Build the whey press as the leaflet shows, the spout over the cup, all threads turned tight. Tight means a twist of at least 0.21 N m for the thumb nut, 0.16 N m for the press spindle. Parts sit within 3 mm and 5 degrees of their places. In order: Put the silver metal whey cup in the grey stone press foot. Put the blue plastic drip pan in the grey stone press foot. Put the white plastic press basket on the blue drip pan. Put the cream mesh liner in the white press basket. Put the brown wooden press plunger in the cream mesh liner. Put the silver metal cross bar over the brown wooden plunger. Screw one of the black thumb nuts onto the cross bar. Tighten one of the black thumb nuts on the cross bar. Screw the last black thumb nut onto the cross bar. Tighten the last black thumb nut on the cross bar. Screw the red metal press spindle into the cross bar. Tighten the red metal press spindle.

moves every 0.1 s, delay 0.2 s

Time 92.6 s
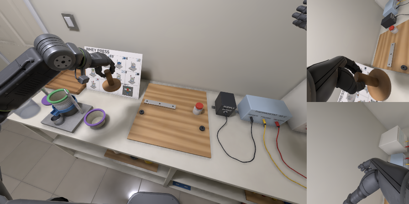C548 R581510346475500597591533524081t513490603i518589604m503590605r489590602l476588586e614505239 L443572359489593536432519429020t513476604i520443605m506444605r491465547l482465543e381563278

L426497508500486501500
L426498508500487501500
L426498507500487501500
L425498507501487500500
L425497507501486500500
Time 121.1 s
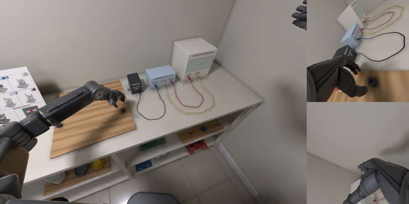C549 R581510346475500597591533524081t513490603i518589604m503590605r489590602l476588586e614505238 L447633368500600500452500412040t513487604i520434605m505434605r491466556l482467550e394582285

L505520501
L504521501
L502516499
hold
hold
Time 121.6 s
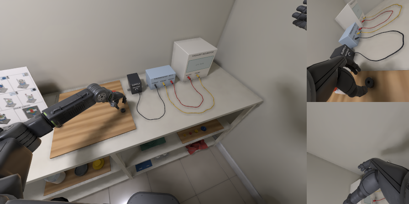C548 R581510346475500597591533524081t513490603i518589604m503590605r489590602l476588586e614505238 L449639368500600499451499413040t513487604i520434605m505434605r491466556l482467550e396585286

hold
hold
hold
L500506500
L500513500501501500500
L500521500
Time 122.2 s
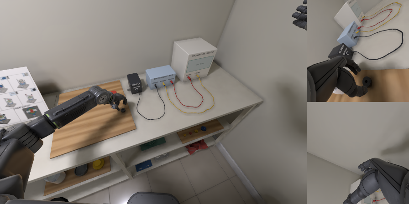C548 R581510346475500597591533524081t513490603i518589604m503590605r489590602l476588586e614505238 L449640368500600500451500413040t513487604i520434605m505434605r491466556l482467550e396586286

L500524500
L500523499
L500518499
L500511499
hold
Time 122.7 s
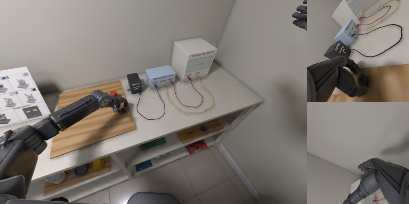C548 R581510346475500597591533524081t513490603i518589604m503590605r489590602l476588586e614505238 L449648368500600500451500413040t513487604i520434605m505434605r491466556l482467550e399589286

hold
Lt500497500i500503500m500503500
L500500499t500492500i500508500m500508500
Lt500493500m500507500
Lt500494499i500502499m500502499r500500499l500500499
